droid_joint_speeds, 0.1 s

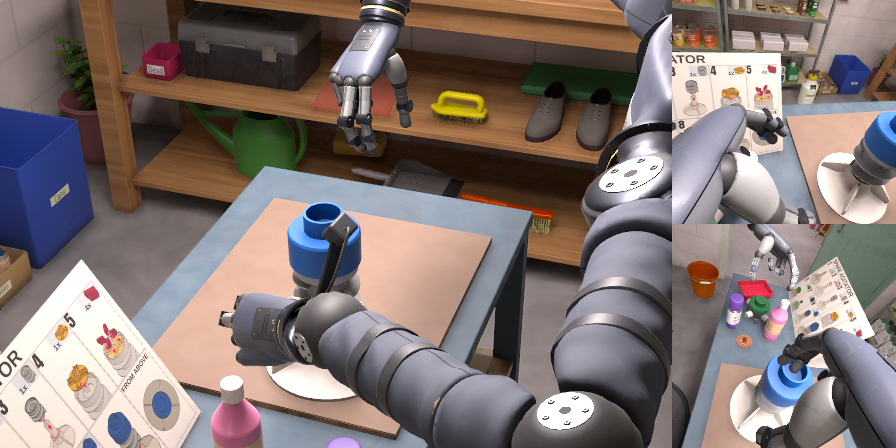R joints 107 48 -98 111 123 -55 -10, 432 -70 348, -24 9 -97, 33 94 1, 67, tips 15 6 124, 24 88 125, 6 88 125, -10 40 66, -21 39 59. L joints 64 92 -79 128 87 -22 52, 442 245 261, 4 -71 -70, -100 -6 0, 82, tips 15 2 124, 24 -95 125, 6 -96 125, -10 -40 66, -21 -39 59. Torso joints 704. Base. Camera 18 1151 1040, 31 -78 -54, -94 -35 -4

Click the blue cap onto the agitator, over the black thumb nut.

done
